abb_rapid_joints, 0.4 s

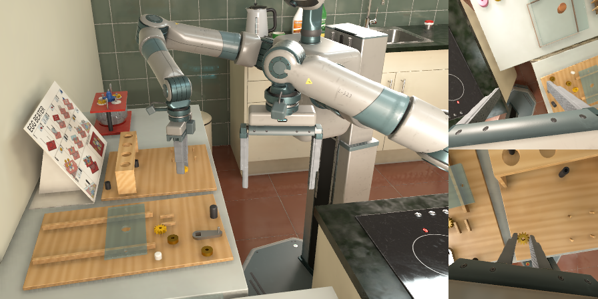R joints 106 15 -108 113 -81 71 126, 494 5 73, 0 1 -100, -53 -85 -1, 33. L joints 130 80 -101 118 110 -111 107, 414 474 263, 0 0 -100, 91 -42 0, 128. Torso joints 663. Base. Camera 807 1164 743, -33 -83 -46, -93 37 -1
T_ROB_R: MoveAbsJ [105.7,15.2,-107.9,112.9,-81.2,71.5,126.2], vmax, fine, tool0;
T_ROB_R: g_MoveTo 32.6;
T_ROB_L: MoveAbsJ [129.7,79.8,-101.0,118.3,110.1,-111.0,106.8], vmax, fine, tool0;
T_ROB_L: g_MoveTo 128.0;
Set_torso [663.5];
Set_base [0.0,0.0,0.0];

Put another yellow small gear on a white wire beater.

T_ROB_R: MoveAbsJ [110.0,29.7,-109.6,116.9,-78.4,74.3,119.9], vmax, fine, tool0;
T_ROB_R: g_MoveTo 26.6;
T_ROB_L: MoveAbsJ [129.7,79.8,-101.0,118.2,110.1,-111.1,106.7], vmax, fine, tool0;
Set_torso [662.5];
